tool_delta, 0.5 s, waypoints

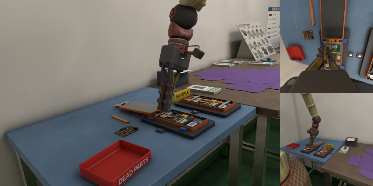R 60 233 637, -27 93 -26, 68 37 63, 0. Base. Camera 1088, -2 28 96, 100 8 0

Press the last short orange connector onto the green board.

R493501504500500500500 B500500500
